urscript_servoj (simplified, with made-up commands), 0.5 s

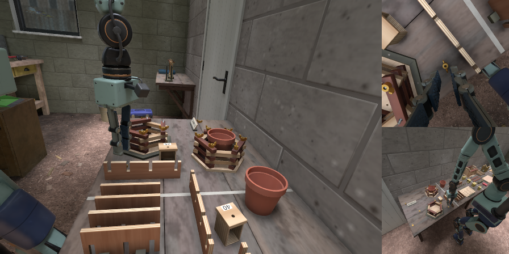R joints -47 42 -5 133 25 7 43, 277 224 76, 0 -1 -100, -42 -91 1, 20. Torso joints 364. Base. Camera 379 -252 334, 16 91 -38, 99 -14 8
servoj([-0.8182, 0.7256, -0.0815, 2.3141, 0.4341, 0.1181, 0.7565])
rq_move(218)
set_torso([0.364])
set_base([0.000, 0.000, 0.0000])

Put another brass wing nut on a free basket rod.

servoj([-0.7904, 0.7712, -0.0523, 2.3014, 0.4424, 0.0788, 0.7516])
